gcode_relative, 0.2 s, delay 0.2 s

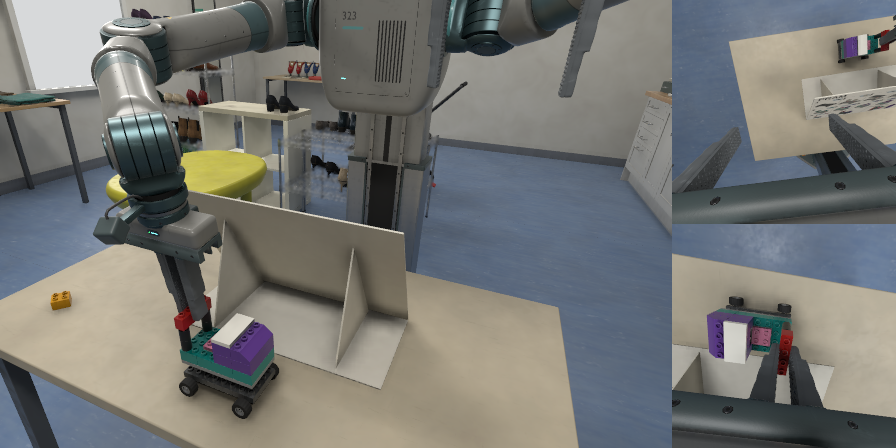R 682 -78 876, -14 0 -99, 1 -100 0, 15. L 551 287 1215, 0 0 -100, 0 -100 0, 128. Base. Camera 1050 301 1249, -84 -34 -42, -39 92 3

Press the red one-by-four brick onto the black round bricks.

T1 G91 G1 X-0.1 Y-0.3 Z-3.0 A0.0 B0.0 C0.0 S0.0
